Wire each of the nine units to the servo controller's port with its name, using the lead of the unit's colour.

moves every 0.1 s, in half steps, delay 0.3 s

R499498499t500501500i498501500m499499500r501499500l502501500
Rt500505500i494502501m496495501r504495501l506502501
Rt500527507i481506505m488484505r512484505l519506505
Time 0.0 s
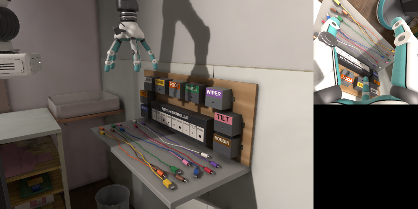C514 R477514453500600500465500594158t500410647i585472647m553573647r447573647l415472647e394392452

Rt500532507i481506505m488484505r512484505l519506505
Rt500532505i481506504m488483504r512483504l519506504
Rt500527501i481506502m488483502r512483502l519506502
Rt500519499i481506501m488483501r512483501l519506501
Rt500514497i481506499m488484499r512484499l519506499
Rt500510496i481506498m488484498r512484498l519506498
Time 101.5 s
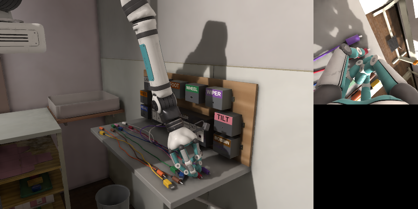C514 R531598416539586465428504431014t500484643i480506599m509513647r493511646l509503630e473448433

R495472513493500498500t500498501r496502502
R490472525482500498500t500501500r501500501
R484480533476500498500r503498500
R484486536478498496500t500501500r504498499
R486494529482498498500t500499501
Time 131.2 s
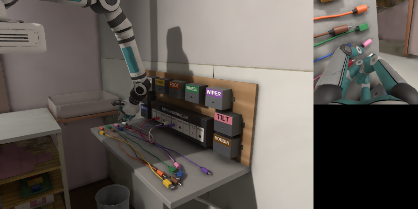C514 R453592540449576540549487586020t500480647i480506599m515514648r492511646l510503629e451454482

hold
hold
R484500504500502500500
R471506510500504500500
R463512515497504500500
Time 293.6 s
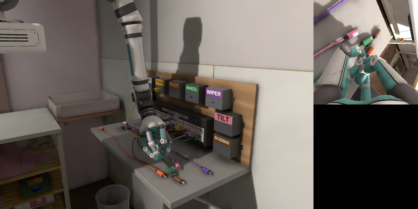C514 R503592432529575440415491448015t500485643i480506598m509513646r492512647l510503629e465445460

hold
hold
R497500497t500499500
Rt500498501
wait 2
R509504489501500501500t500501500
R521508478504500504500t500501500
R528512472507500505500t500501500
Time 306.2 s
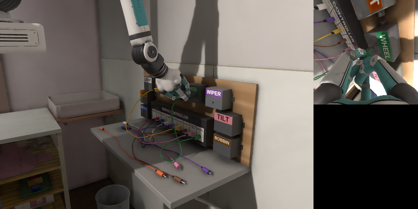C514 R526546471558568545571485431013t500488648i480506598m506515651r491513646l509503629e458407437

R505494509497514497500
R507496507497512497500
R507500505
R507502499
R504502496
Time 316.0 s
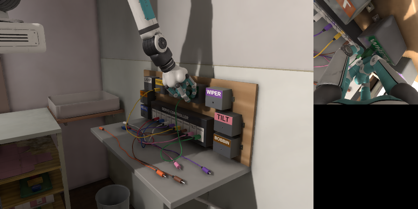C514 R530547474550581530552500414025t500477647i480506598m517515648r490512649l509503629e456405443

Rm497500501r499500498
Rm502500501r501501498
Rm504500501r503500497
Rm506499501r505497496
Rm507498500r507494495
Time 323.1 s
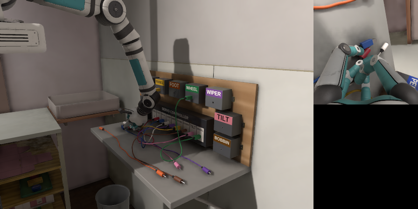C514 R462600533451571551563489577017t500481644i480506598m510513647r493511646l509503629e456464474

Rt500499502r494503503
Rt500498503r494500502
Rr495498501
Rt500502499r496497501
Rt500503498r496496501
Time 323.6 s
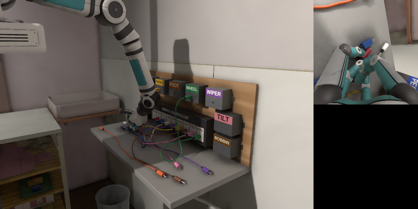C514 R462600533451570551563489577016t500482644i480506598m510513647r492512646l510503629e456464474

Rt500501498r497496500
Rr496498501
Rr495499501
Rt500501498r495501502
Rt500503497r494502502
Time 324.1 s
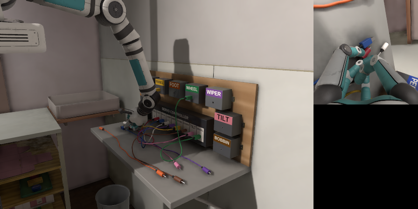C514 R462600534451570551563489577015t500483644i480506598m510513647r492510646l509503629e456464474

Rr493503503
Rt500501498r493504503
Rt500499499r492505503
Rt500497500
Rt500497500
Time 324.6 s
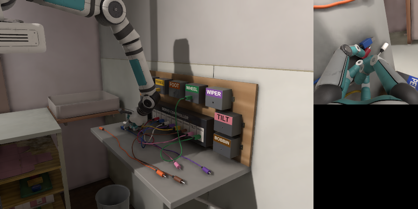C514 R462600533451570551563489577015t500484641i480506598m510513647r492511646l509503629e456464474

Rt500501498r493504503
Rt500504497r494503503
Rt500506497r495502502
Rt500505497
Rt500504497r496501502
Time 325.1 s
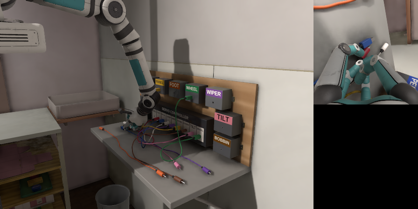C514 R462600533451570551563489577016t500483639i480506598m510513647r492511646l510503629e456464474

Rr496500502
Rt500504497r497499501
Rt500505497r497499501
Rt500505496r496499501
Rt500506496
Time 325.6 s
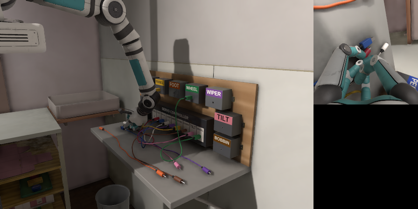C514 R462600533451570551563489577013t500487637i480506598m510513647r492511646l509503629e456464474

Rr496498501
Rt500504497r495497501
Rt500502498
Rt500500499r495496501
Rt500498499
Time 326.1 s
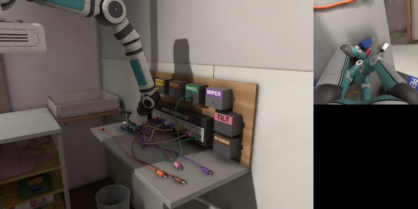C514 R462600533451570551563489577013t500488637i480506598m510513647r492512646l509503629e456464474

Rt500498500
Rt500499499r494498500
Rt500502498r493499500
Rt500504497r493500500
Rt500507496r493501501
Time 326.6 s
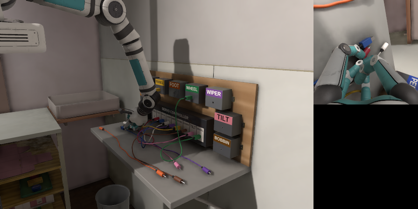C514 R462600534451570551563489577014t500484637i480506598m510513647r493510647l509503629e456464474

Rt500508495r493501502
Rt500509494
Rt500509494r494498501
Rt500506496r495497501
R500500497t500501500
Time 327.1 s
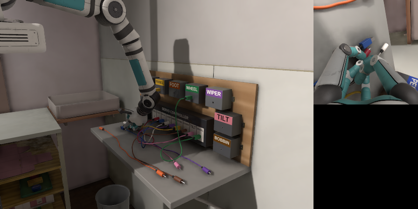C514 R462600533451570551563489577013t500488634i480506598m510513647r491512646l510504629e456464474

R500498497t500499502r496498501
R500496497t500498503
Rt500498503
Rt500497503
hold
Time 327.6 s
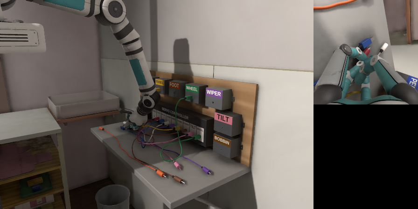C514 R462599533451570551563489577012t500489635i480506598m510513647r490511647l510505629e456464474

Rt500498502
Rt500494501r499500500
Rt500494501r499500500
Rt500494501r499500500
Rt500494501r500500501
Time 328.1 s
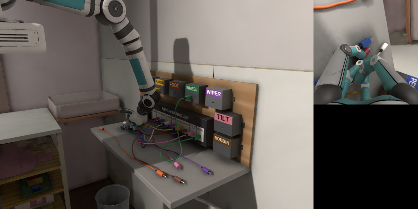C514 R462599533451570551563489577015t500485638i480506598m510513647r490511647l510503629e456463474

Rt500494501
Rt500494500r499500500
Rt500495500r499500500
Rt500499499
Rt500498503
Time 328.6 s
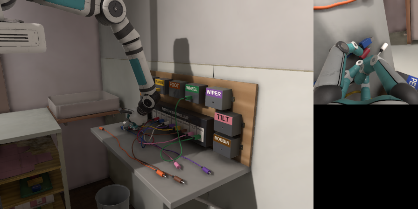C514 R462599533451571551563489577021t500476640i480506598m510513647r491511647l510503629e456463474

hold
Rt500500502
Rt500499502
Rt500498502
Rt500497502
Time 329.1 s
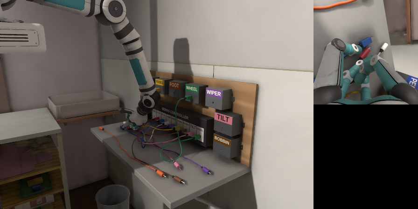C514 R462599533451571551563489577023t500473642i480506598m510513647r491511647l510503629e456464474

Rt500504502r502501500
Rt500504503r503502500
Rt500503502r502501500
hold
Rt500501501r499499500
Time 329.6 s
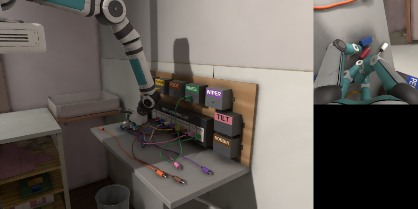C514 R462599533451571551563489577022t500473645i480506598m510513647r491511647l510503629e456464474

hold
Rt500501501
hold
hold
hold
R500500497
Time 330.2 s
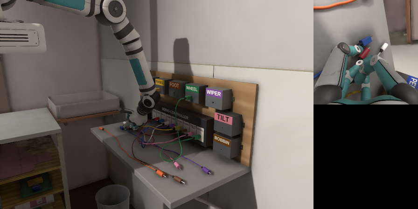C514 R462599533451571551563489577020t500477647i480506598m510513647r492512647l510503629e456464474

hold
R499500499
Rr499500500
Rt500501500
Rr498500500
Rr498500501
Rr497500501
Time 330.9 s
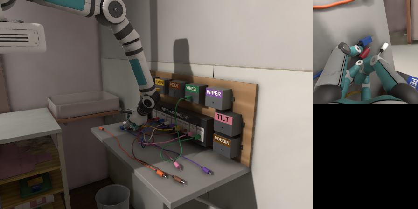C514 R462600533451571551563489577020t500477647i480506598m510513647r492511646l510503629e456464474

hold
Rr496501502
Rt500505501r498500501
Rt500506500r505493495
Rt500506500
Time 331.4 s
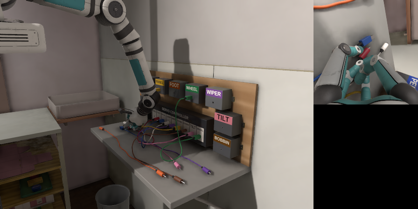C514 R462600534451570551563489577019t500478647i480506598m510513647r492511646l510503629e456464474

Rt500509498r504494496
R500498497r503495497
Rt500509497
Rt500513494
Rt500514493
